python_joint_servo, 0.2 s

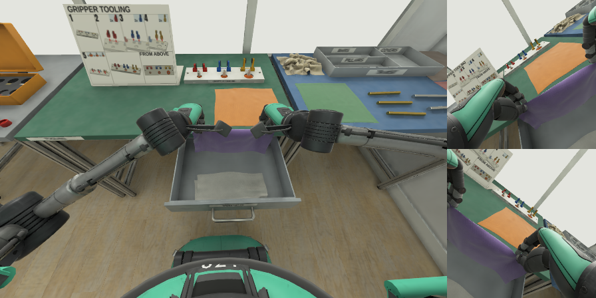R joints 82 69 -88 140 24 -67 82, 465 -148 895, 26 8 -96, 96 5 26, 0, tips 14 44 123, 21 54 126, 4 53 125, -13 48 122, -28 50 109. L joints 43 36 -52 133 9 -89 60, 469 50 898, 25 -9 -96, -96 6 -26, 0, tips 15 -45 124, 20 -59 125, 4 -56 124, -12 -53 121, -28 -55 109. Torso joints 212. Base. Head -3 46. Camera 149 -4 1249, 57 -3 -82, -5 -100 1
right.servo_j([1.434, 1.206, -1.543, 2.440, 0.420, -1.173, 1.439])
right.gripper.move(0.000)
right.move_thumb(0.014, 0.044, 0.123)
right.move_index(0.021, 0.054, 0.126)
right.move_middle(0.004, 0.053, 0.125)
right.move_ring(-0.013, 0.048, 0.122)
right.move_little(-0.028, 0.050, 0.109)
left.servo_j([0.758, 0.624, -0.900, 2.327, 0.161, -1.547, 1.055])
left.gripper.move(0.000)
left.move_thumb(0.015, -0.045, 0.124)
left.move_index(0.020, -0.059, 0.125)
left.move_middle(0.004, -0.056, 0.124)
left.move_ring(-0.012, -0.053, 0.121)
left.move_little(-0.028, -0.055, 0.109)
torso.move(0.212)
base.move(0.000, 0.000, 0.000)
head.move(-0.050, 0.799)

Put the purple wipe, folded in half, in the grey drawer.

right.servo_j([1.377, 1.197, -1.575, 2.424, 0.308, -1.149, 1.481])
right.move_thumb(0.018, 0.067, 0.111)
right.move_index(0.020, 0.038, 0.119)
right.move_middle(0.005, 0.047, 0.122)
right.move_ring(-0.013, 0.049, 0.122)
left.servo_j([0.722, 0.650, -0.942, 2.310, 0.097, -1.478, 1.089])
left.move_thumb(0.018, -0.072, 0.110)
left.move_index(0.020, -0.043, 0.120)
left.move_middle(0.004, -0.051, 0.122)
